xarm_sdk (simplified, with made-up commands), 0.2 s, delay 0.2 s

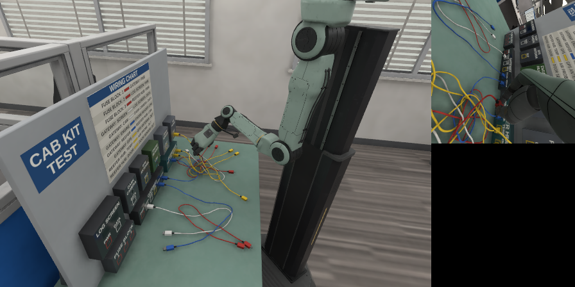R 262 -413 138, 17 -51 -85, 94 35 -2, 0, tips 21 43 148, 21 71 151, 8 54 75, -13 52 67. Base. Camera 742 466 816, -47 -70 -53, -84 54 4
arm.set_servo_cartesian([261.7, -412.9, 137.9, -178.5, 32.3, 111.4])
arm.set_gripper_position(2)
arm.move_thumb(20.5, 43.0, 148.4)
arm.move_index(21.2, 70.7, 151.0)
arm.move_middle(7.8, 54.0, 75.0)
arm.move_ring(-13.5, 51.9, 67.3)
base.move(0.0, 0.0, 0.0)

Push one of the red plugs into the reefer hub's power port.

arm.set_servo_cartesian([280.9, -417.1, 134.1, -179.5, 33.7, 128.4])
arm.set_gripper_position(4)
arm.move_thumb(26.6, 80.6, 130.4)
arm.move_index(29.2, 31.5, 130.9)
arm.move_middle(7.8, 53.9, 75.3)
arm.move_ring(-13.5, 51.9, 66.7)
